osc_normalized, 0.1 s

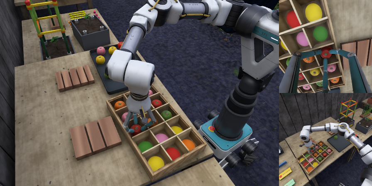R 677 -57 59, -1 -9 -100, 65 -76 6, 31, tips 0 -22 200, 19 11 200, -19 10 199. Base. Camera 927 349 736, -38 -59 -71, -84 54 1

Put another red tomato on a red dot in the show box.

[-0.001, -0.001, 0.009, 0.000, 0.000, 0.000, 0.65, 0.000, 0.000, 0.000, 0.000, 0.000, 0.000, 0.000, 0.000, 0.000, 0.000, 0.000, 0.000]
